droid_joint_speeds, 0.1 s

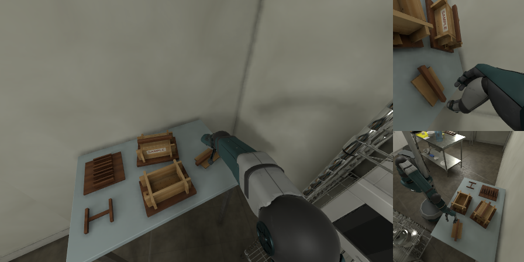R joints -73 43 75 16 -43, 280 698 1028, 47 14 -87, -29 96 0, 38, tips 15 20 124, 21 73 126, 4 73 125. Torso joints 649. Base. Head 65 41. Camera -24 249 1609, 32 68 -66, 90 -43 0

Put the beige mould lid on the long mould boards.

[0.02, 0.02, -0.02, 0.01, -0.01, 0.60, 0.000, 0.000, 0.000, 0.000, 0.000, 0.000, 0.000, 0.000, 0.000, 0.000, 0.023, 0.000, 0.01, 0.00, 0.00]
